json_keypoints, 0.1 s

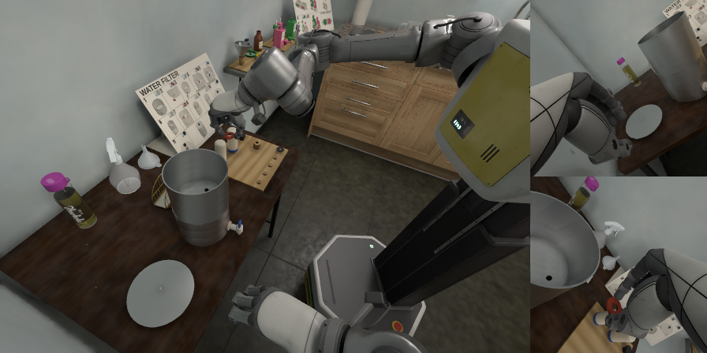R 686 -103 295, -7 -24 -97, 97 -23 -1, 12, tips 15 31 135, 17 72 135, 7 47 73, -11 45 65. L 595 318 223, 34 -16 -93, -84 40 -38, 28, tips 15 -28 134, 25 -73 135, 7 -73 135, -11 -73 131. Base. Camera 624 433 710, -6 -68 -73, -100 0 9
{"right": {"points": [694.2, -74.3, 410.9, 670.1, -99.6, 294.9, 701.4, -107.1, 294.5], "thumb": [15.3, 31.1, 134.5], "index": [16.9, 71.7, 135.5], "middle": [6.8, 47.1, 73.5], "ring": [-10.6, 45.2, 65.3]}, "left": {"points": [554.2, 337.0, 333.8, 574.7, 327.1, 213.6, 614.9, 307.9, 231.6], "thumb": [14.9, -28.5, 134.2], "index": [24.8, -72.8, 135.2], "middle": [6.9, -72.8, 135.3], "ring": [-11.4, -73.5, 131.4]}, "base": [0.0, 0.0, 0.000]}

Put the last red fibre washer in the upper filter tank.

{"right": {"points": [732.4, -24.4, 413.3, 714.5, -50.5, 297.0, 735.9, -55.3, 296.8], "thumb": [15.3, 38.6, 132.5], "index": [17.9, 64.2, 133.5], "middle": [6.8, 47.6, 71.9], "ring": [-10.6, 45.2, 64.3]}, "left": {"points": [554.3, 337.1, 333.8, 574.4, 327.3, 213.5, 615.3, 307.7, 231.8], "thumb": [14.5, -27.7, 133.8], "index": [24.8, -72.5, 134.9]}}
